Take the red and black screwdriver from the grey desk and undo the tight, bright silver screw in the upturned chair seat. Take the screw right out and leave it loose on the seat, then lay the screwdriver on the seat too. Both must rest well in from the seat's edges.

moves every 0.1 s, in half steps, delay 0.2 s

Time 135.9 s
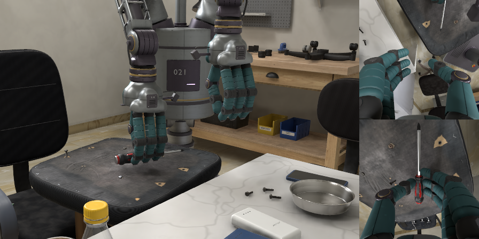C514 R471609578499600499545500411018t500476731i537516734m500522734r463527734e440436644 L536572581500600501456500590059t500545732i537457734m500458734r463458734e541409664

R501506501
R501506501
R501506501499500501500
R500506503
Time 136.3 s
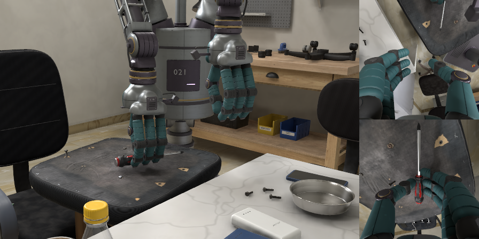C514 R471611578499600499545500410018t500476731i537516734m500522734r463527734e440438644 L536572581500600501456500590059t500545732i537457734m500458734r463458734e541409664

R501504501
R501504501i500493498m500492497r500491497
R501504501
R500506503
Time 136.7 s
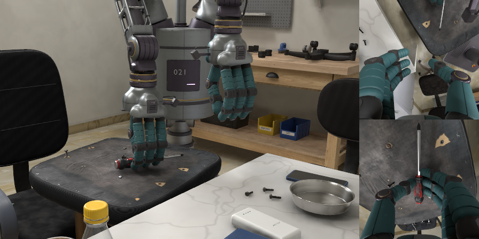C514 R471613578498600499545500411018t500476731i537516734m500522734r463527734e441439643 L536572581500600500456500590059t500545732i537457734m500458734r463458734e541409664

R500506503
R501506501
R501496501
hold
